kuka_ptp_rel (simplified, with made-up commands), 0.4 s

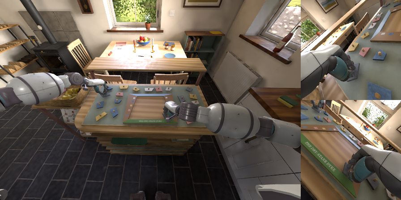R joints 61 56 -79 130 21 -66 66, 533 -126 48, 7 1 -100, 96 27 7, 9, tips 21 44 152, 34 74 155, 9 74 154. L joints 84 63 -92 85 97 -32 -21, 752 400 58, 5 -4 -100, -82 56 -7, 0, tips 22 -47 153, 34 -66 155, 9 -69 154. Torso joints 545. Base. Head 0 49. Camera 137 0 662, 66 0 -75, 0 -100 0

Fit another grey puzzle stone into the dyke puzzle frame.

R: PTP_REL {A1 0.22, A2 0.03, A3 0.22, A4 0.37, A5 0.75, A6 -0.50, A7 -0.18}
R: GRIP(31.3)
R: SET_thumb({thumb_x 0.0, thumb_y -6.0, thumb_z 0.9})
R: SET_index({index_x -0.8, index_y 0.5, index_z -1.3})
R: SET_middle({middle_x 0.0, middle_y 1.9, middle_z -0.1})
L: PTP_REL {A1 2.41, A2 2.82, A3 -2.40, A4 11.76, A5 -20.40, A6 -0.11, A7 27.98}
L: GRIP(0.2)
SET_torso({t1 1.6})
